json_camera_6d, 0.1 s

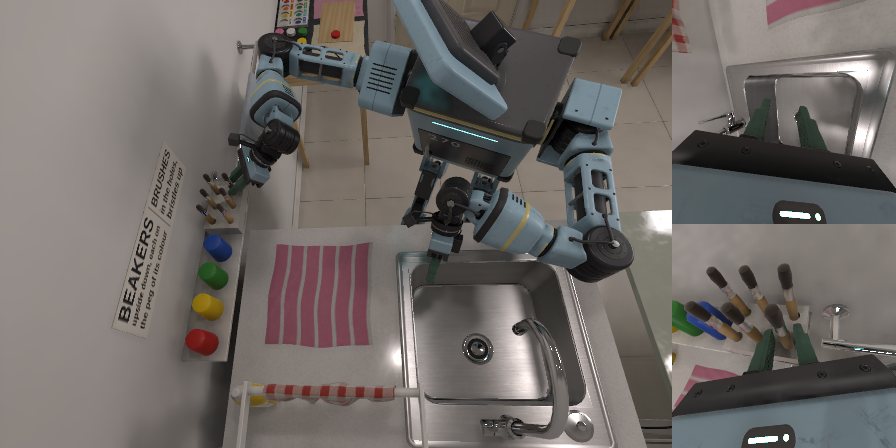R -283 -104 1025, -71 53 47, -31 -83 46, 27. L 237 117 928, -10 86 51, 34 -45 83, 38. Base. Camera 1975, -11 -44 -89
{"right": {"position": [-0.283, -0.104, 1.025], "rotation": [-0.632, -0.180, -0.754, -0.314, -0.830, 0.461], "gripper": 0.027}, "left": {"position": [0.237, 0.117, 0.928], "rotation": [-0.935, -0.257, 0.245, 0.340, -0.450, 0.826], "gripper": 0.038}, "base": [0.000, 0.000, 0.000]}

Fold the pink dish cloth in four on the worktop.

{"right": {"position": [-0.268, -0.112, 1.020], "rotation": [-0.632, -0.180, -0.754, -0.314, -0.830, 0.462], "gripper": 0.027}, "left": {"position": [0.237, 0.117, 0.928], "rotation": [-0.935, -0.257, 0.245, 0.340, -0.450, 0.826], "gripper": 0.038}, "base": [0.000, 0.000, 0.000]}
